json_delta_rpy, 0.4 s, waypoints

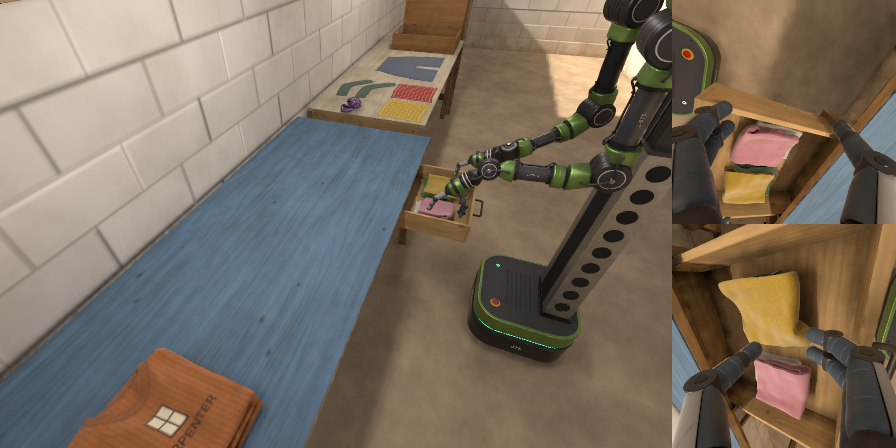R 460 -110 789, 46 0 -89, -89 0 -46, 48, tips 0 -33 145, 12 32 147, -12 32 147. L 494 236 844, 21 0 -98, 93 31 20, 110, tips 0 64 145, 12 -63 146, -12 -63 146. Base. Camera 482 1379 1725, 30 -69 -67, -92 -38 -2

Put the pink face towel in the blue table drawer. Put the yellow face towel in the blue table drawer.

{"right": {"position": {"x": 11.7, "y": -8.7, "z": -31.8}, "rotation": {"roll": 0.0, "pitch": 2.3, "yaw": 0.0}, "thumb": {"thumb_x": 0.0, "thumb_y": -0.1, "thumb_z": -0.1}, "index": {"index_x": 0.0, "index_y": 0.1, "index_z": -0.1}, "middle": {"middle_x": 0.0, "middle_y": 0.1, "middle_z": -0.1}}, "left": {"position": {"x": 22.1, "y": -11.8, "z": -11.4}, "rotation": {"roll": 0.4, "pitch": 0.0, "yaw": -2.7}, "thumb": {"thumb_x": 0.0, "thumb_y": -0.5, "thumb_z": -0.1}, "index": {"index_x": 0.0, "index_y": 0.7, "index_z": 0.2}, "middle": {"middle_x": 0.0, "middle_y": -0.5, "middle_z": 0.5}}}
